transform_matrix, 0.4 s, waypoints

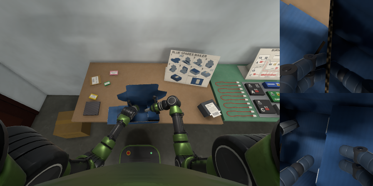R 427 -79 930, 22 32 -92, 33 -91 -24, 35, tips 0 -26 144, 12 27 146, -12 25 145. L 457 75 841, 30 27 -92, 51 -85 -8, 0, tips 0 10 145, 12 -5 147, -12 -4 143. Base. Head 0 60. Camera 95 -1 1771, 50 0 -87, 0 -100 0
right matrix: 0.920 0.325 0.219 0.427 0.247 -0.914 0.321 -0.079 0.304 -0.241 -0.922 0.930; gripper: 0.035; thumb: 0.000 -0.026 0.144; index: 0.012 0.027 0.146; middle: -0.012 0.025 0.145
left matrix: 0.805 0.513 0.299 0.457 0.446 -0.855 0.266 0.075 0.392 -0.081 -0.916 0.841; gripper: 0.000; thumb: 0.000 0.010 0.145; index: 0.012 -0.005 0.147; middle: -0.012 -0.004 0.143
base: 0.000 0.000 0.000
head: -0.001 1.049

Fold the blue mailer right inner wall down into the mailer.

right matrix: 0.962 0.101 0.255 0.438 0.043 -0.973 0.226 -0.088 0.271 -0.207 -0.940 0.926; gripper: 0.000; thumb: 0.000 -0.006 0.138; index: 0.012 0.008 0.142; middle: -0.012 0.007 0.141
left matrix: 0.806 0.515 0.292 0.456 0.446 -0.852 0.273 0.079 0.390 -0.089 -0.917 0.830; gripper: 0.001; thumb: 0.000 0.000 0.141; index: 0.012 0.003 0.143; middle: -0.012 0.001 0.143
